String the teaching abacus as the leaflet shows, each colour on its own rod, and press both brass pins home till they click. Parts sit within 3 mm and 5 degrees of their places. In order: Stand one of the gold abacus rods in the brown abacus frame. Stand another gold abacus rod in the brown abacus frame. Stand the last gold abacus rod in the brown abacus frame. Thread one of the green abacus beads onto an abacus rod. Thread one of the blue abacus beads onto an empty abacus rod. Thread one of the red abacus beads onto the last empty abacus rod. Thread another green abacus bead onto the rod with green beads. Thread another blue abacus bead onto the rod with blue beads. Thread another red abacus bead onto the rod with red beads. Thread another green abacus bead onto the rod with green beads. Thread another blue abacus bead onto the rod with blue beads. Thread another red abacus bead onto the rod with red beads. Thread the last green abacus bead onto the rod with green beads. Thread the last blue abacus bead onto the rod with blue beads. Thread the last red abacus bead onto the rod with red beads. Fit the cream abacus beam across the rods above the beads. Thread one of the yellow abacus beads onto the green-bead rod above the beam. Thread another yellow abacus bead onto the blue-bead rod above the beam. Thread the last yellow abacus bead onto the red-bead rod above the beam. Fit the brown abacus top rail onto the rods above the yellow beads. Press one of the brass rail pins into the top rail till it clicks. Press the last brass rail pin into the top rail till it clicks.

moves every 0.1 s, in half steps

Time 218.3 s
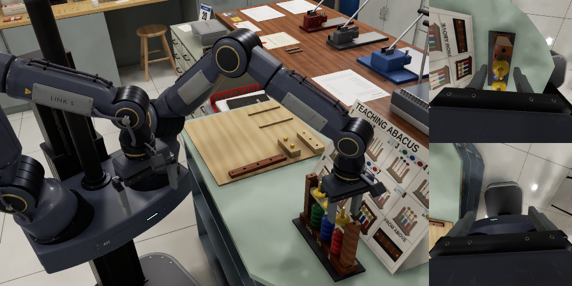C535 R453647410500600500422500437110e381558409 L564679419500600500405500469052e506584458

L481420507500484500495
L461436518500478500500
L441462527500476500500
L425494540500472500500
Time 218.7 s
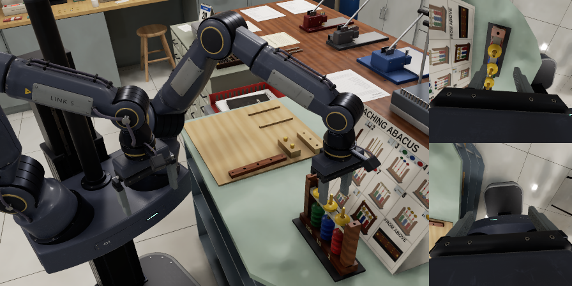C535 R453647410500600500422500437110e381558409 L556666423500600500411500455049e497574464

L417518549500468500500
L416534557502464500500
L424542558502464502500
L431546560500464502500
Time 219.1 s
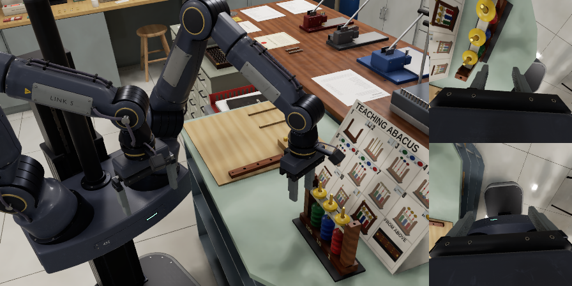C535 R453647410500600500422500437110e381558409 L541671433501600500423500436047e489567473

L437546565500464500500
L442544568500464500500
L449544567500464500500e488492512
L454544570502464500500
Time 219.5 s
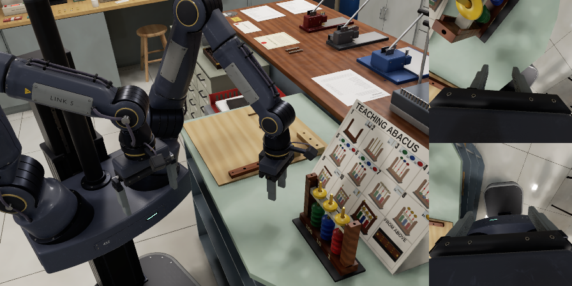C535 R453647410500600500422500437110e381558409 L528682447500600500444500417047e485564478

L458542572502464500500
L463540577500464500500
L467538580500464500500
L472536585500464500500
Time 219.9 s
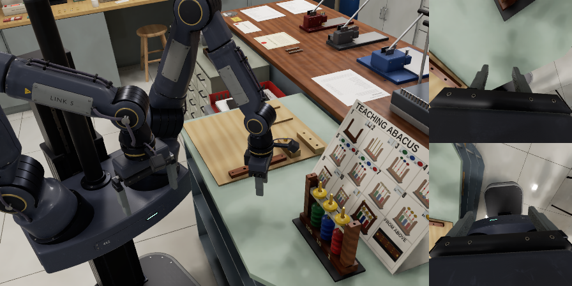C535 R453647410500600500422500437110e381558409 L518692465500600500472500404047e486564481

L478534588500464500500
L483532592500464500500
L490528596502464500500
L498524601502464500500
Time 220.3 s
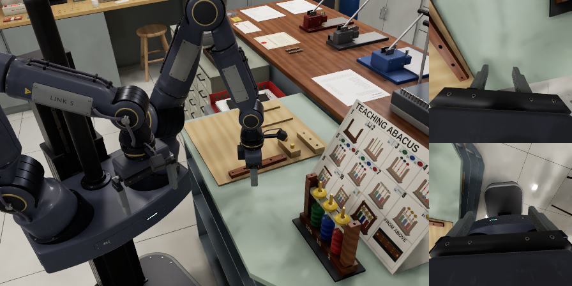C535 R453647410500600500422500437110e381558409 L515700485500600500499500400047e491567487

L502520602500466500500
L509514605500466500500
L518510602500468500500
L521508593500470500500
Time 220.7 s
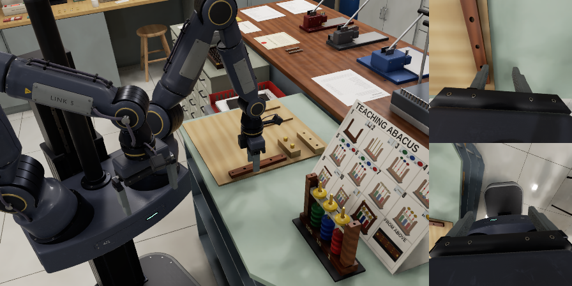C535 R453647410500600500422500437110e381558409 L516703505500600500522500402047e496570498

L523506581502476498500
L515510555502484498500
L506514525500492500500
L502508511500496500500
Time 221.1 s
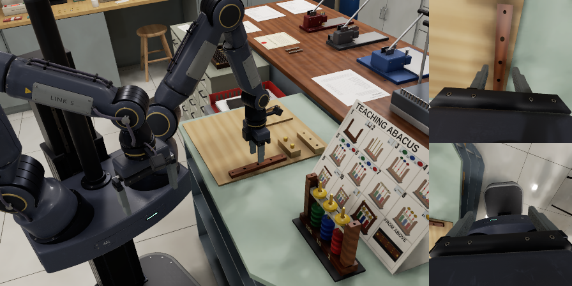C535 R453647410500600500422500437110e381558409 L521706520500600500537500407047e500574503

L500502502
hold
hold
L498518500
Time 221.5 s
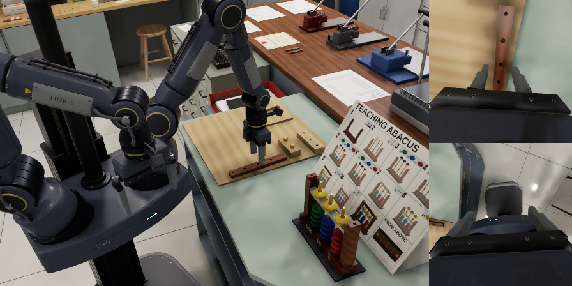C535 R453647410500600500422500437110e381558409 L521707520500600500538500407047e500574503

L498538500
L498542500
L498536500500500500460
L498522500500502500460
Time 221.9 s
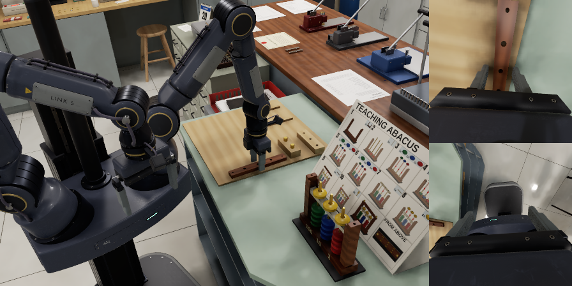C535 R453647410500600500422500437110e381558409 L521716520499600500538500407047e507581506

L498508500500500500460
L498500500500500498500
L498498500500500498466
L498500500500500500500
hold
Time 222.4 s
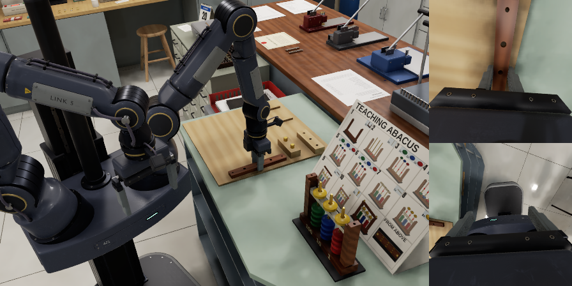C535 R453647410500600500422500437110e381558409 L521716520500600500538500407027e508582507

hold
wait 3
L498478500500504500500
L495458495500508500500
L483448477500514500500
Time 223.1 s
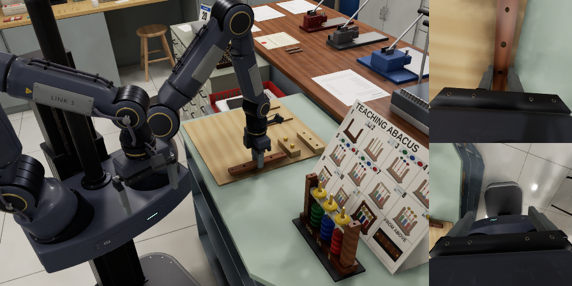C535 R453647410500600500422500437110e381558409 L521712519500600500535500406027e504578505

L473450457500522500500
L466462436500530500500
L462474421500534500500
L465484417500534500500
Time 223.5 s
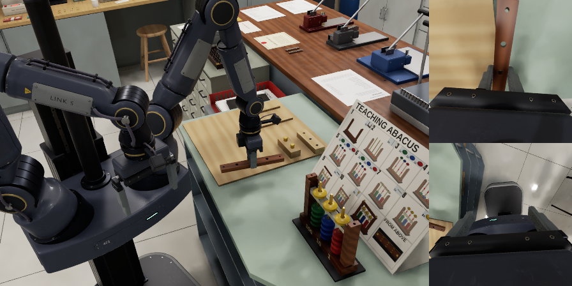C535 R453647410500600500422500437110e381558409 L514704506500600500514500401027e495570498

L472486412500536500500
L480488414500536500500
L487486417498534500500
L495482418498536500500
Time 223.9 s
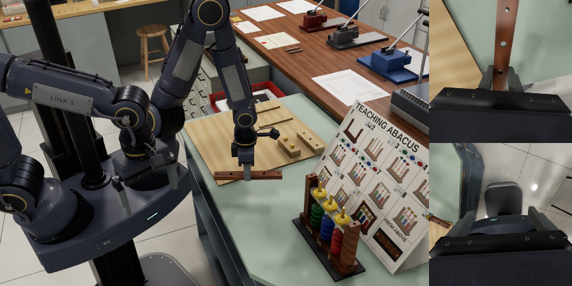C535 R453647410500600500422500437110e381558409 L510701488500600500488500401027e492567488

L501478419500536500500
L509476422500536500500
L516474426498536500500
L521470431498534500500
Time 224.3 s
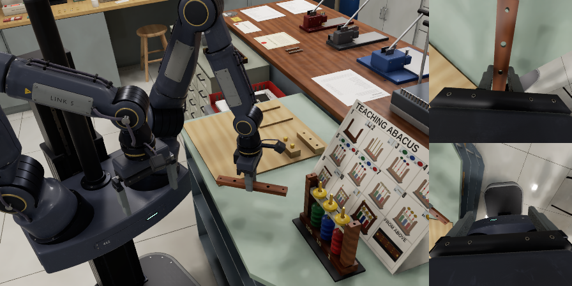C535 R453647410500600500422500437110e381558409 L513697471500600500461500408027e487565481

L527464433500536500500
L532462438500536500500
L536460439500536500500
L542458444498536500500
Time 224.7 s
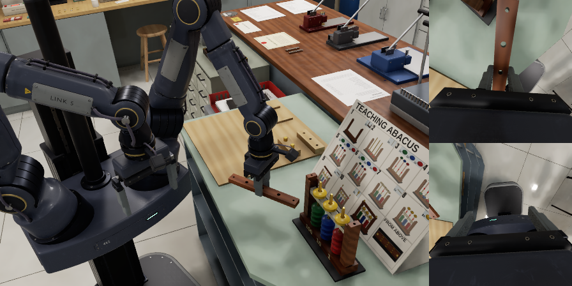C535 R453647410500600500422500437110e381558409 L520689457500600501438501422027e485564480

L545454447498536500500
L548452451500534500500
L554450454500536500500
L560450457500536500500
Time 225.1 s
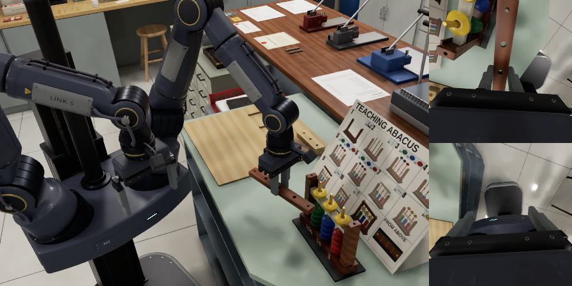C535 R453647410500600500422500437110e381558409 L529680447500600500421500438027e487565479

L564446458500534500500e514510478
L565446464500532500500
L562450468498530498500
L548468479498522498500
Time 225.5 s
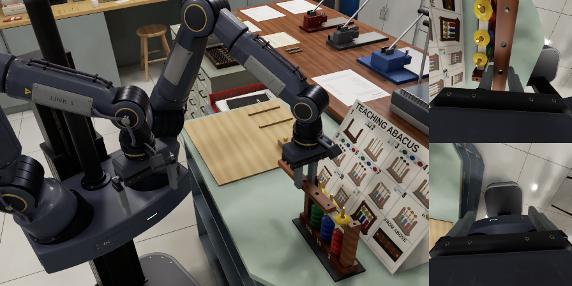C535 R453647410500600500422500437110e381558409 L545667437500600500407500463027e490567475

L532484489500514500500
L515492494500506500500
hold
hold
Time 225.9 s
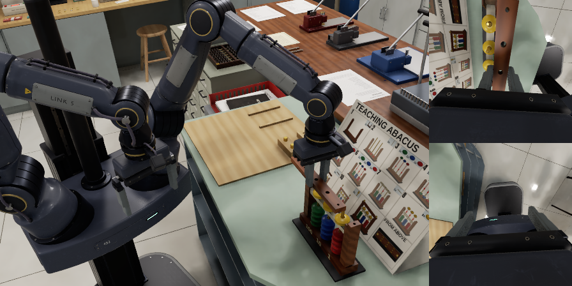C535 R453647410500600500422500437110e381558409 L550665436500600500405500469027e493569473

hold
hold
hold
L513502494
L528504488
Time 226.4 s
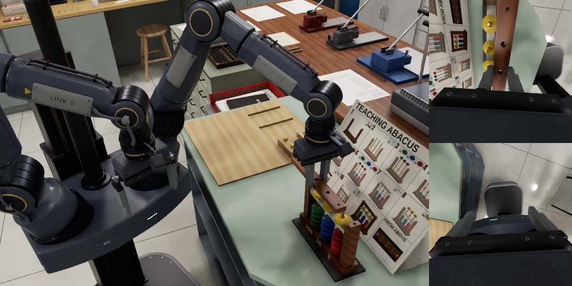C535 R453647410500600500422500437110e381558409 L551665435500600500405500469027e493570472

L537508484
L535510483
L524516490
L511522494
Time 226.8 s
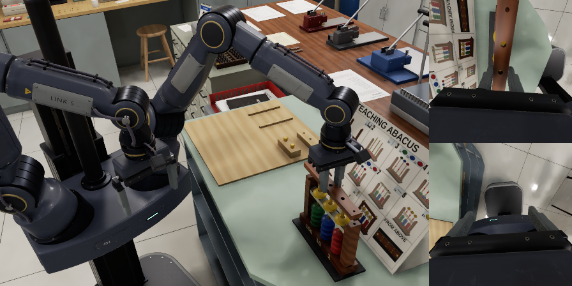C535 R453647410500600500422500437110e381558409 L559669432500600500405500469027e499574467

L504522499
L500518500
L498514500
L496514499
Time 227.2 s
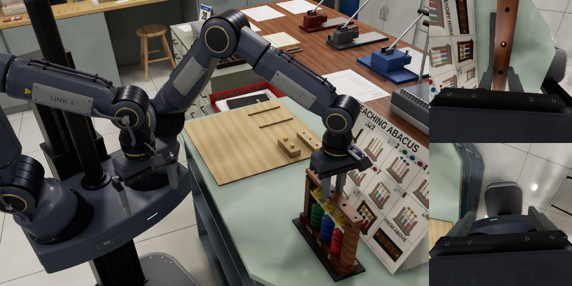C535 R453647410500600500422500437110e381558409 L560673432500600500405500469027e501576466

hold
L498500502
L498500502
hold
L498500502500500500520
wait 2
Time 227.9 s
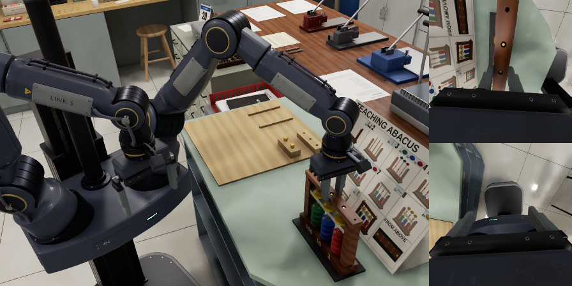C535 R453647410500600500422500437110e381558409 L560674432500600500405500469027e501577466

hold
hold
hold
L498494502
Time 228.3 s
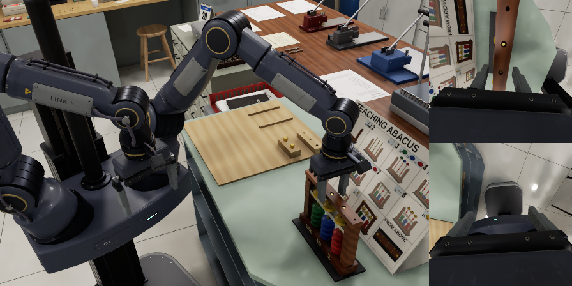C535 R453647410500600500422500437110e381558409 L560675432500600500405500469047e501577466

L498478502
L499462506500498500484
L504456527
L511456555500496500500
